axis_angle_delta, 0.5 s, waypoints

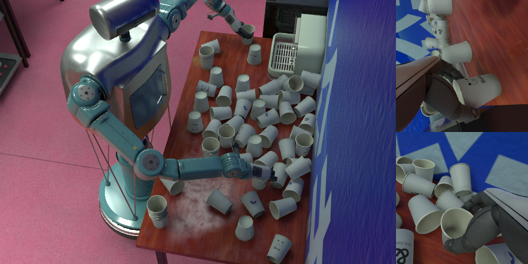R 610 24 72, -16 40 -90, 94 33 -2, 60, tips 15 9 124, 21 85 125, 4 84 125. L 175 738 69, 48 60 -64, -75 66 6, 61, tips 15 -8 125, 21 -84 126, 4 -84 126. Base. Camera 977 -943 1614, -34 52 -78, 85 52 -3

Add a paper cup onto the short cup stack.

right position: -0.8 -0.8 1.8; gripper: 5.6; thumb: 0.0 0.2 0.0; index: 0.0 -0.1 0.0; middle: 0.0 0.0 0.0
left position: -0.4 -1.0 1.7; rotation: 0.93 -0.36 -0.01 0.5; gripper: 5.7; thumb: 0.0 -0.2 0.0; index: 0.0 0.2 -0.1; middle: 0.0 0.1 0.0
base: 0.0 0.0 -0.1
